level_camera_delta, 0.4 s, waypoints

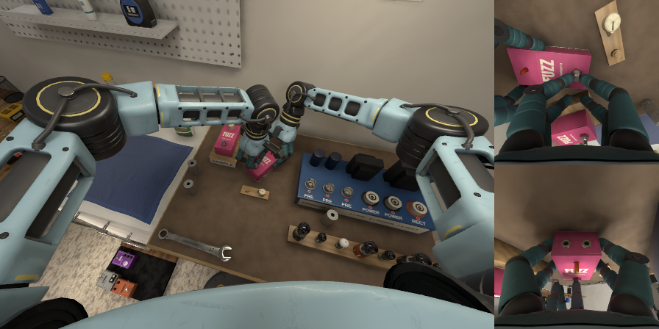R 81 519 387, -33 89 -32, 70 0 -71, 54, tips 19 -35 131, 19 35 131, -19 35 131, -19 -36 131. L 14 483 346, -7 100 5, -66 0 -75, 8, tips 18 12 131, 19 -12 131, -19 -14 131, -19 13 131. Base. Camera 549, 0 83 56, 100 0 0

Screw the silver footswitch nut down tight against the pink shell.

R500501500500500500485t500514498i500476494m500476494r500523495 L500499499500493500501t501501500i500500499m500500500r500500500 B500500500
